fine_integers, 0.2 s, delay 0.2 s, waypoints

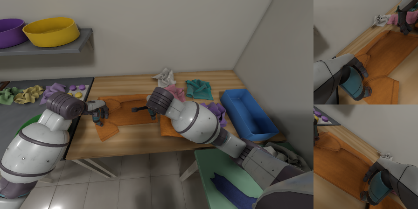R 584 -93 48, -5 1 -100, 99 -13 -5, 33, tips 22 31 153, 30 84 154, 6 84 154. L 616 182 40, -11 5 -99, -93 34 12, 32, tips 22 -32 153, 30 -84 155, 6 -84 155. Base. Head -14 51. Camera 198 -18 618, 61 -15 -78, -24 -97 0
58370,-9299,4790,-23343,-20434,464,3285,2154,3115,15322,2992,8437,15447,553,8442,15440,61638,18234,3956,17616,-25201,-1642,3228,2183,-3163,15326,2980,-8442,15457,593,-8421,15471,0,0,0,-2469,8939

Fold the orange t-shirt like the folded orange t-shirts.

57982,-9201,4590,-23378,-20459,439,3268,2150,3124,15323,2988,8417,15442,603,8525,15422,59332,17268,4956,18181,-25161,-951,3229,2179,-3168,15326,2981,-8472,15499,596,-8425,15468,0,0,0,-2469,8939
